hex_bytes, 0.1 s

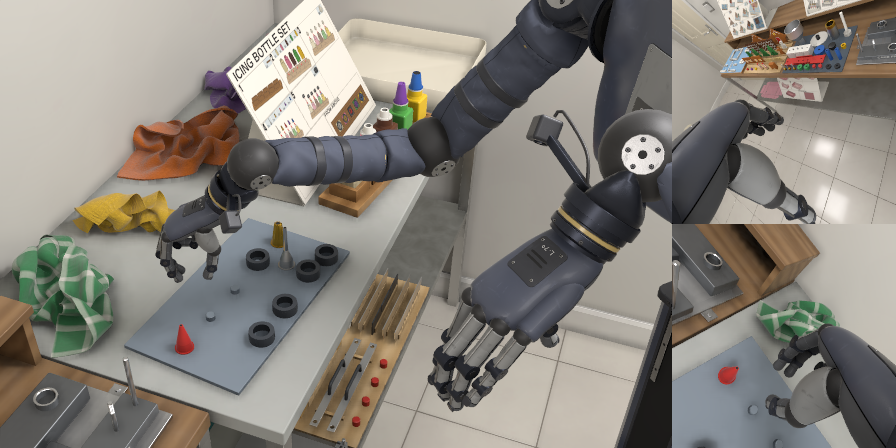R -224 860 983, 0 100 1, -100 0 6, 29, tips 15 25 125, 24 68 125, 6 69 125, -10 40 66, -22 39 59. L 144 560 523, 0 100 0, 90 0 44, 96, tips 15 12 123, 21 -106 124, 4 -106 125, -13 -107 122, -28 -104 102. Camera 997, 0 62 79, 100 0 0

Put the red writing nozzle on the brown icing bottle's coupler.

8958618A57FD7FF7EAB2D800800800800800800800800800800800800800800800800800800800800800000800800800800800800800800800800800800800800800
